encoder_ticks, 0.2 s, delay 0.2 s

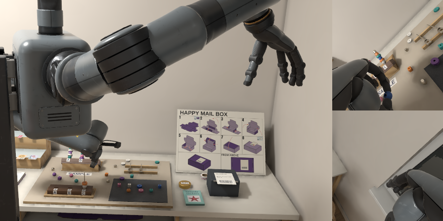R joints 6 106 18 101 -80 75 -162, 498 -346 606, 0 0 -100, 100 0 0, 96, tips 17 -13 122, 29 106 123, 6 107 125, -18 107 121. L joints -35 34 -26 120 -24 -92 103, 251 374 106, -16 11 -98, -28 -96 -6, 2, tips 17 -32 107, 25 -57 109, 6 -44 65, -13 -41 58. Torso joints 832. Base. Camera -92 -1062 782, 40 87 -28, 91 -40 5
2122,3254,2255,3201,1140,2898,209,96,17,-13,122,29,106,123,6,107,125,-18,107,121,1650,2437,1747,3414,1772,998,3222,2,17,-32,107,25,-57,109,6,-44,65,-13,-41,58,832,0,0,2048

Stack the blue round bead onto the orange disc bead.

2122,3259,2252,3201,1144,2894,209,96,17,-13,122,29,106,124,6,107,125,-18,107,121,1581,2373,1688,3483,1695,891,3294,0,18,-38,105,25,-51,106,6,-45,64,-13,-43,56,832,0,0,2048
